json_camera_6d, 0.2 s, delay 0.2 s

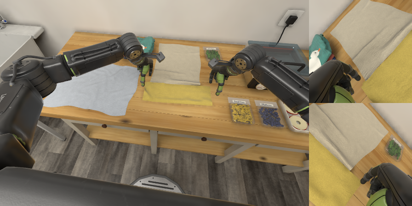R 272 -75 658, 0 71 71, -7 -70 71, 47, tips 15 4 124, 15 89 125, 6 43 75, -10 40 66, -22 39 59. L -37 -116 684, -4 70 71, -35 66 -67, 47, tips 15 -4 124, 15 -90 125, 6 -43 74, -10 -40 66, -21 -39 59. Base. Head 8 56. Camera 1427, 0 -55 -83
{"right": {"position": [0.272, -0.075, 0.658], "rotation": [-0.998, 0.050, -0.048, -0.069, -0.705, 0.706], "gripper": 0.047, "thumb": [0.015, 0.004, 0.124], "index": [0.015, 0.089, 0.125], "middle": [0.006, 0.043, 0.075], "ring": [-0.010, 0.040, 0.066], "little": [-0.022, 0.039, 0.059]}, "left": {"position": [-0.037, -0.116, 0.684], "rotation": [0.938, 0.271, -0.218, -0.346, 0.660, -0.667], "gripper": 0.047, "thumb": [0.015, -0.004, 0.124], "index": [0.015, -0.090, 0.125], "middle": [0.006, -0.043, 0.074], "ring": [-0.010, -0.040, 0.066], "little": [-0.021, -0.039, 0.059]}, "base": [0.000, 0.000, 0.000], "head": [0.140, 0.977]}

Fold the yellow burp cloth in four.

{"right": {"position": [0.274, -0.080, 0.635], "rotation": [-0.945, 0.264, -0.195, -0.327, -0.726, 0.604], "gripper": 0.047, "thumb": [0.015, 0.004, 0.124], "index": [0.015, 0.089, 0.125], "middle": [0.006, 0.043, 0.075], "ring": [-0.010, 0.040, 0.066], "little": [-0.021, 0.040, 0.058]}, "left": {"position": [-0.044, -0.120, 0.660], "rotation": [0.811, 0.467, -0.351, -0.584, 0.621, -0.523], "gripper": 0.047, "thumb": [0.015, -0.004, 0.124], "index": [0.015, -0.090, 0.125], "middle": [0.006, -0.043, 0.074], "ring": [-0.010, -0.040, 0.066], "little": [-0.021, -0.040, 0.059]}, "base": [0.000, 0.000, 0.000], "head": [0.139, 0.976]}
